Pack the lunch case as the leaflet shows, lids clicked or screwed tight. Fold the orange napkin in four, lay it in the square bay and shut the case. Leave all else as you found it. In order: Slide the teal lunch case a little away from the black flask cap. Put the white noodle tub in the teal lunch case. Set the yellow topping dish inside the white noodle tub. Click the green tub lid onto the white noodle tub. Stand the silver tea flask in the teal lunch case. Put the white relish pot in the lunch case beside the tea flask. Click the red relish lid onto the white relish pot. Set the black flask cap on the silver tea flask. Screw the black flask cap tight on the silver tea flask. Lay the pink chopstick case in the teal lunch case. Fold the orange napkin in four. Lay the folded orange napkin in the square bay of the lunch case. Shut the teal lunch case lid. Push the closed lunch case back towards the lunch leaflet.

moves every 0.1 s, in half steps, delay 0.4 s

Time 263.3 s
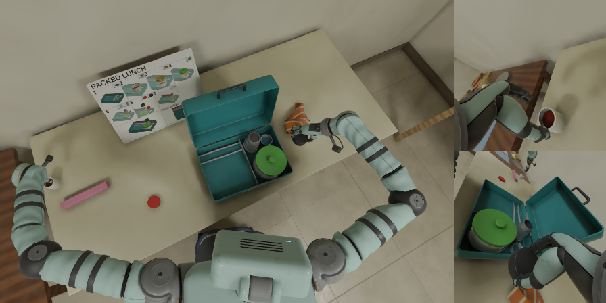C571 R584720339500600500406500533053t512509605i517575607m503574605e640674269 L327738299501600500599499488060t512497605i518425606m503425606e387673233

Rt502531493
L504496498
L506496498
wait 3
L501508497501490502500
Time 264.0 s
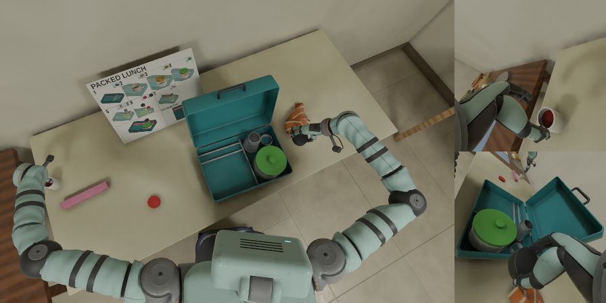C571 R584720339500600500406500533053t513509605i517575607m503574605e640674269 L327738299501600500599499488060t513497605i518425606m503425606e387673233

L501520497499482503500
L503528497498484501500
L503532497500486500500
L501530497
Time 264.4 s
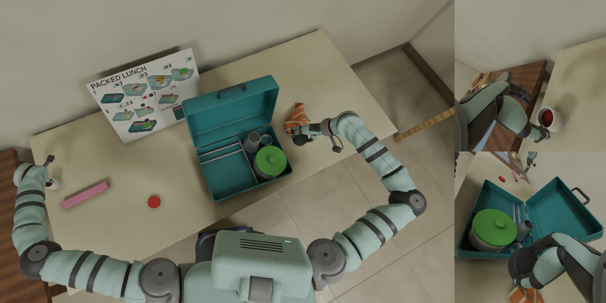C571 R584720339500600500406500533053t513509605i517575607m503574605e640674269 L328739299501600500599499489060t512497605i518425606m503425606e387673233

L501524497
L502516499
L502506499
hold
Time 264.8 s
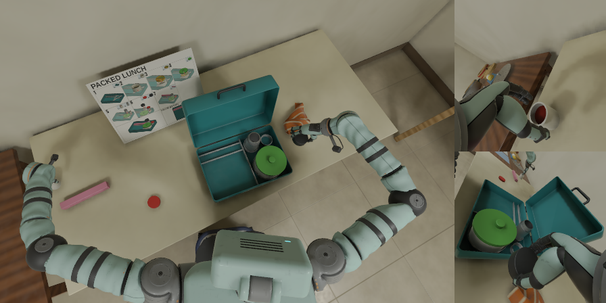C571 R584720339500600500406500533053t513509605i517575607m503574605e640674269 L328747299500600500600500501060t513497605i518425606m503425606e387678237

L503498497
L501498497
hold
hold
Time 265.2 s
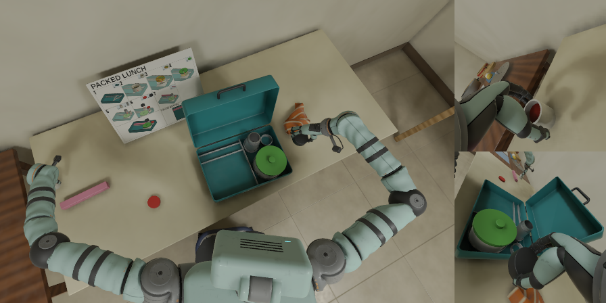C571 R584720339500600500406500533053t513509605i517575607m503574605e640674269 L328750299500600500600500501060t513497605i518425606m503425606e387679238

Lt500498500i500501500m500503500
Lt500496500i500504500m500505500
Lt500496500
Lt500496500i500503500m500505500
Lt500496500i500504500m500506500
Lt500496500i500504500m500506500
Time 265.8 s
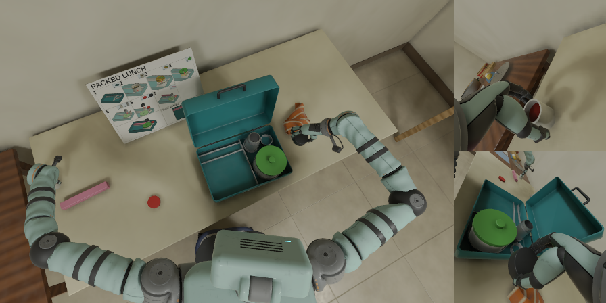C571 R584720339500600500406500533053t513509605i517575607m503574605e640674269 L328750299500600500600500501060t513497605i518425606m503425606e387679238

Lt500496500i500504500m500506500
Lt500496500i500504500m500506500
Lt500496500i500505500m500506500
Lt500501500i500505500m500501499
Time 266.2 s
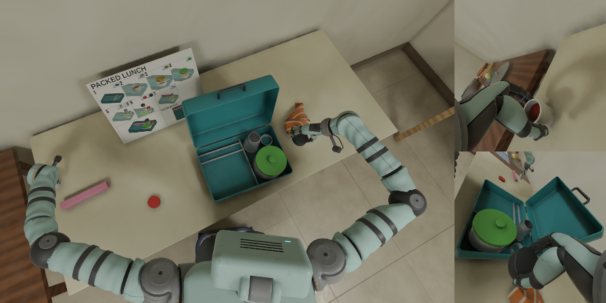C571 R584720339500600500406500533053t513509605i517575607m503574605e640674269 L328750299500600500600500501049t513492605i518429606m503432606e387679238

Li500506500
Li500506500
Lt500491499i500504499m500504499
Lt501478496i500510497m500508498
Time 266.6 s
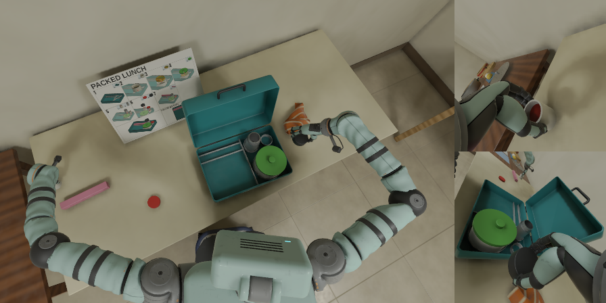C571 R584720339500600500406500533053t513509605i517575607m503574605e640674269 L328750299500600500600500501041t513490605i517434606m503437606e387679238

L503494497t502476496i500511497m500508498
L503474497t502476496i499513497m500508498
L502454499t502475495i499515496m501509498
L502454499
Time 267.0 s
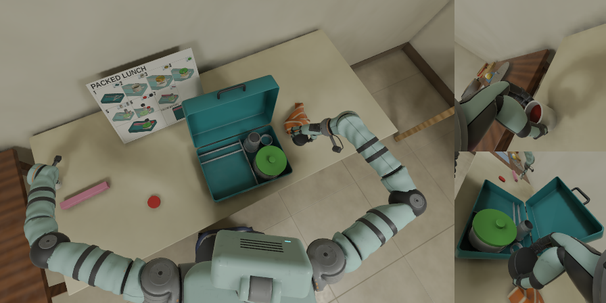C571 R584720339500600500406500533053t513509605i517575607m503574605e640674269 L328750299500600500600500501039t513490604i518438606m503439605e387679238

L501464497500498500500t502475494i500516496m501510497
L501476497t502474494
L501486497t502473494
L501492497t502473493i498517495
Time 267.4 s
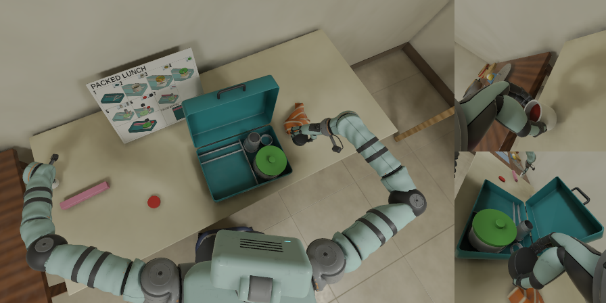C571 R584720339500600500406500533053t513509605i517575607m503574605e640674269 L328744299500600500600500501037t513488604i518438605m503439605e387677237

L502494499t502472493m500511497
L502494499t503471492i499518495
Lm500511496
Lt503470492
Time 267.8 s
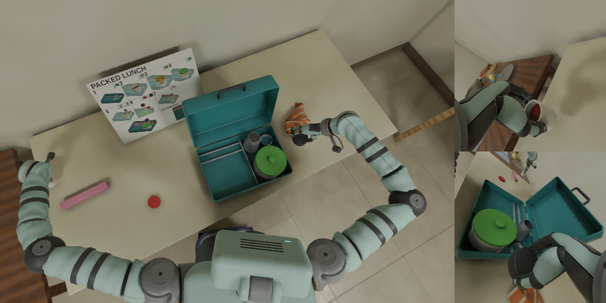C571 R584720339500600500406500533053t513509605i517575607m503574605e640674269 L328740299500600500600500502037t513488605i518438605m504439605e387675236

Li499519495m501512496
L506496500t502469491i498520494
L530494509500504500500t502468491
L559492521500508500500t502467490
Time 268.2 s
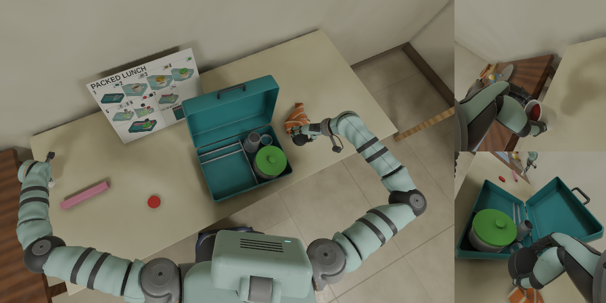C571 R584720339500600500406500533053t513509605i517575607m503574605e640674269 L328740299500600500600500502037t513488604i519438605m503439605e387675236

L581488529500510500500i499521494
L595486530500512500500
L600486528500516500500e503484503
L601484525500516500500
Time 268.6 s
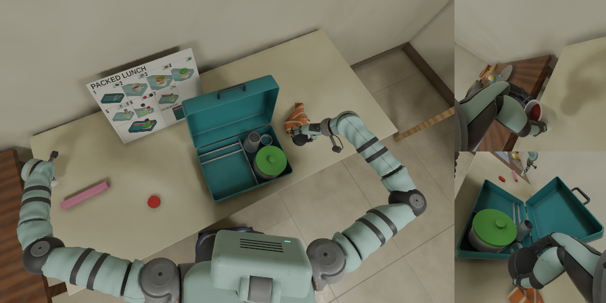C571 R584720339500600500406500533053t513509605i517575607m503574605e640674269 L332740301500600500600500499037t513488605i517439605m503439605e387674235

L602482522499518498500
L601482519499520498500
L604480515499520498500
L602480512499522498500
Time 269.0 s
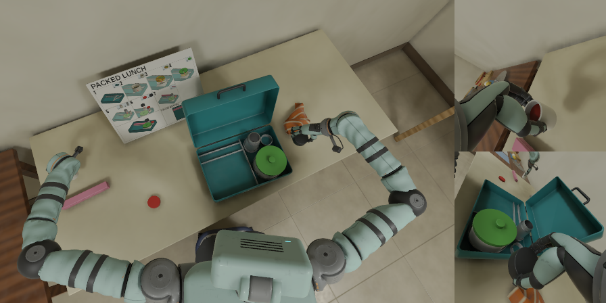C571 R584720339500600500406500533053t513509605i517575607m503574605e640674269 L356737308499600500599501488037t513488605i517438605m503439605e387670234

L603480509499524498500
L604480506499524498500
L604480504499524498500
L604478504499524498500e509492527
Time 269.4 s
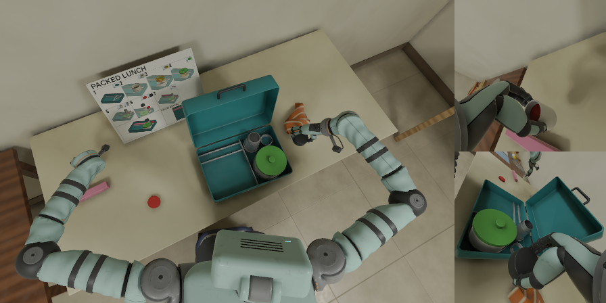C571 R584720339500600500406500533053t513509605i517575607m503574605e640674269 L376734312499600500597501474037t513488605i517438605m503439605e388668234

L603478503499526498500
L604478500499526498500
L604480500499526498500
L604480500499526498500
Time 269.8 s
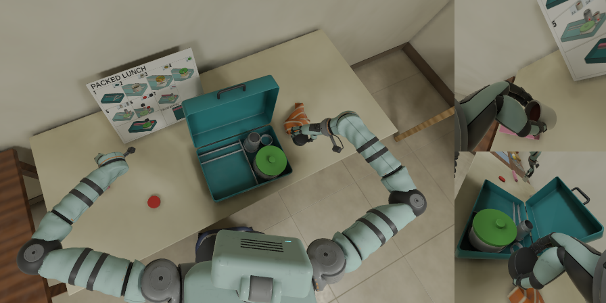C571 R584720339500600500406500533053t513509605i517575607m503574605e640674269 L398730313499600500590501457037t513488605i517438605m503439605e388668236

L603482498499526498500
L603482498500526500500
L603482498500526500500
L603484498499524498500
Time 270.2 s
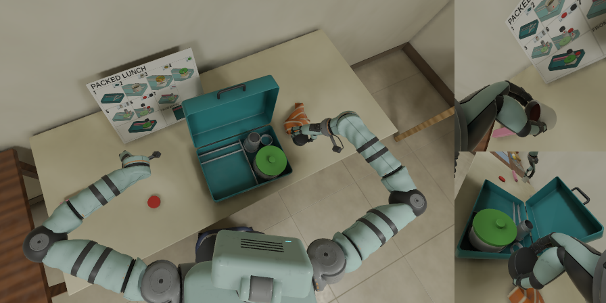C571 R584720339500600500406500533053t513509605i517575607m503574605e640674269 L424726314499600500578501438037t513488605i517438605m503439605e392667246

L603486498499524498500
L601486499500524500500
L599488498500524500500
L594490498499522498500
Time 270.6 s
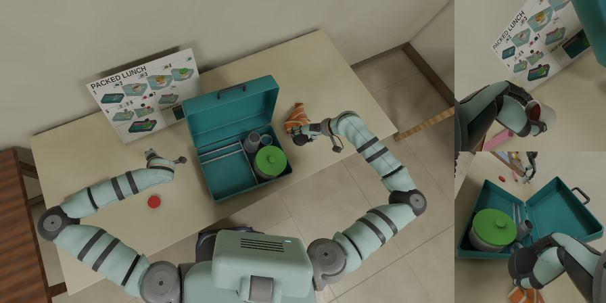C571 R584720339500600500406500533053t513509605i517575607m503574605e640674269 L445723314499600501566501425037t513488605i517438605m503439605e397666255

L575492499499518498500
L555494497501512497500
L527496497501506497500
L506496498
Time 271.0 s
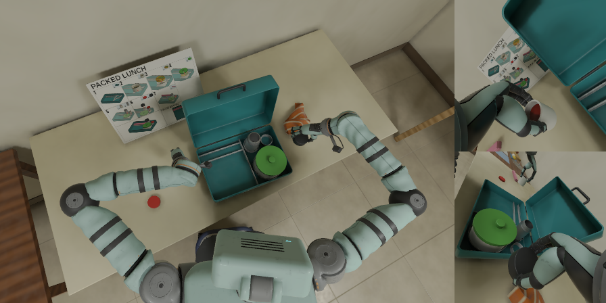C571 R584720339500600500406500533053t513509605i517575607m503574605e640674269 L467721314499600500552501414037t513488605i517438605m503439605e408665269

hold
Lt501467490m501513496
hold
hold
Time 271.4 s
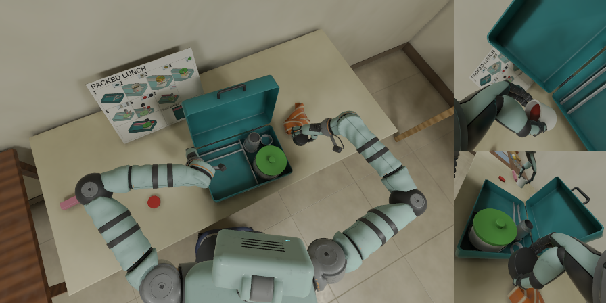C571 R584720339500600500406500533053t513509605i517575607m503574605e640674269 L478720314499600500545500411037t513488605i517438605m503439605e416664276

hold
L497498497
hold
L497496497
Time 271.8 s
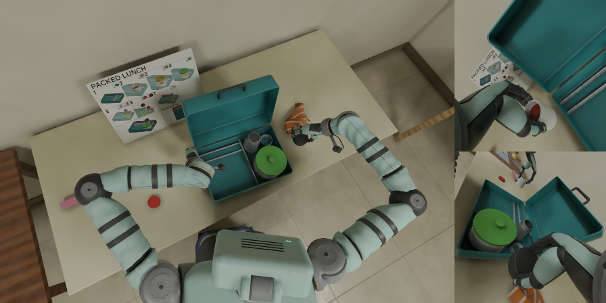C571 R584720339500600500406500533053t513509605i517575607m503574605e640674269 L477720314500600500545500411037t512488605i517439605m503439605e416664276

hold
hold
B500497501
B499489505
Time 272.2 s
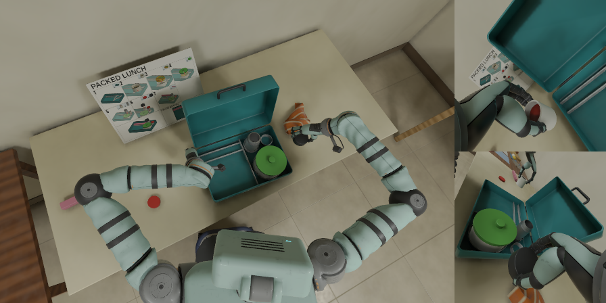C571 R584720339500600500406500533053t513509605i517575607m503574605e640674269 L477720314500600500545500411037t512488605i517439605m503439605e416664276

B498477511
B497466516
B496456520
B496448524
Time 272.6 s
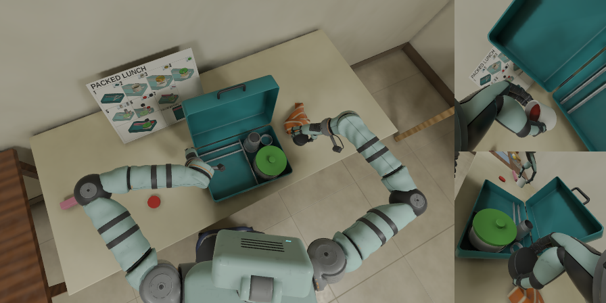C571 R584720339500600500406500533053t513509605i517575607m503574605e641674269 L477720314500600500545500411037t512488605i517439605m503439605e416664276

B496442527
B495438529
B495437530
B496439529
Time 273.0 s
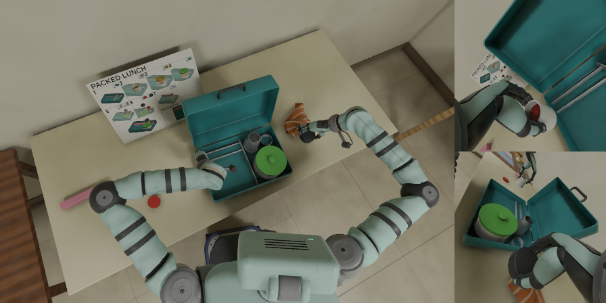C571 R595720344500600500404500527053t513509605i517575607m503574605e656674277 L490720311500600500551500414037t512488605i517439605m503439605e432664269

B496443527
B496449524
B496457520
L494498496 B497467515
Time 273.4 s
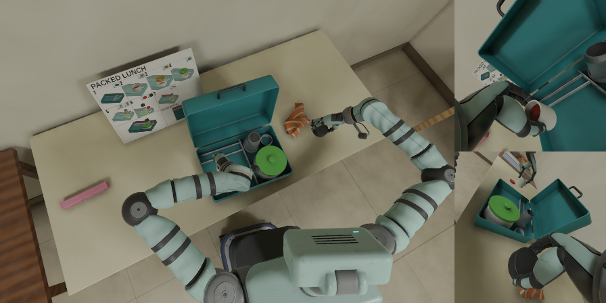C571 R608720350500600500402500519053t513509605i517575607m503574605e671674288 L506720310500600500558500418037t512488605i517439605m503439605e448664263

B498478510
B499490505
hold
hold
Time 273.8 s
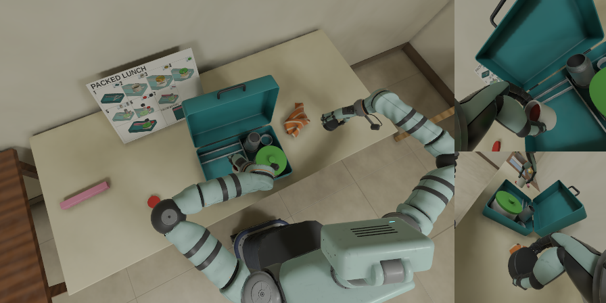C571 R619720357500600500401500512053t513509605i517575607m503574605e687674300 L520720309500600500563500422037t512488605i517439605m503439605e466665258

hold
hold
Lt504467490m501514495
hold
